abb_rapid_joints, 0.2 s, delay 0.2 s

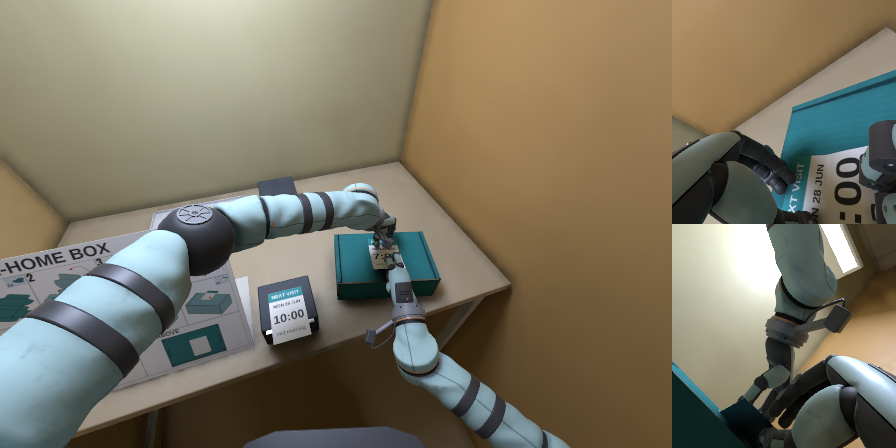R joints 7 27 -41 112 -64 -54 107, 478 -139 907, 88 2 -47, 47 1 88, 10, tips 12 26 104, 17 48 104, 3 48 104. L joints 88 9 -88 55 84 -45 42, 564 -139 892, 1 0 -100, -72 69 -1, 27, tips 13 -19 105, 18 -58 105, 4 -59 105. Torso joints 272. Base. Head -2 40. Camera 126 -3 1402, 70 -3 -71, -3 -100 0
T_ROB_R: MoveAbsJ [7.1,27.1,-40.5,111.6,-63.5,-53.5,107.5], vmax, fine, tool0;
T_ROB_R: g_MoveTo 9.9;
T_ROB_R: Set_thumb [12.3,25.6,103.8];
T_ROB_R: Set_index [17.0,48.2,104.0];
T_ROB_R: Set_middle [3.2,48.1,103.9];
T_ROB_L: MoveAbsJ [88.5,9.1,-87.6,54.6,83.8,-45.5,41.5], vmax, fine, tool0;
T_ROB_L: g_MoveTo 26.9;
T_ROB_L: Set_thumb [12.9,-19.0,104.6];
T_ROB_L: Set_index [17.8,-58.3,105.1];
T_ROB_L: Set_middle [3.6,-58.7,104.9];
Set_torso [271.7];
Set_base [0.0,0.0,0.0];
Set_head [-1.9,39.8];

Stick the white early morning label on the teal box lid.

T_ROB_R: MoveAbsJ [2.0,29.1,-41.1,117.5,-64.5,-54.2,106.5], vmax, fine, tool0;
T_ROB_R: g_MoveTo 9.8;
T_ROB_R: Set_thumb [12.2,26.3,103.4];
T_ROB_R: Set_index [17.0,47.5,104.0];
T_ROB_R: Set_middle [3.2,47.4,103.9];
T_ROB_L: MoveAbsJ [88.1,8.5,-87.6,53.5,84.4,-45.7,40.6], vmax, fine, tool0;
T_ROB_L: g_MoveTo 32.1;
T_ROB_L: Set_thumb [13.5,-18.8,104.6];
T_ROB_L: Set_index [17.1,-65.1,106.0];
T_ROB_L: Set_middle [3.1,-63.0,107.0];
